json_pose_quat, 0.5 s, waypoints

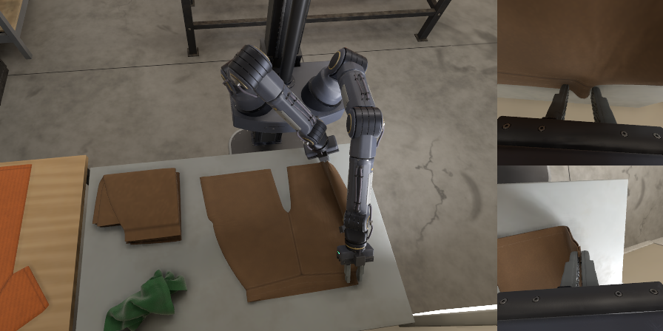R 349 98 909, -1 43 -90, 0 90 43, 4. L 772 123 818, 71 0 -70, 0 100 0, 32. Base. Camera 885 -304 1998, -44 9 -89, 12 99 4
{"right": {"position": [0.349, 0.098, 0.909], "rotation": [0.003, 0.000, -0.976, -0.219], "gripper": 0.004}, "left": {"position": [0.772, 0.123, 0.818], "rotation": [0.388, -0.001, 0.922, -0.001], "gripper": 0.032}, "base": [0.000, 0.000, 0.000]}

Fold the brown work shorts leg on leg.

{"right": {"position": [0.349, 0.097, 0.909], "gripper": 0.001}, "left": {"position": [0.772, 0.120, 0.815], "rotation": [0.384, 0.001, 0.923, 0.002], "gripper": 0.017}}
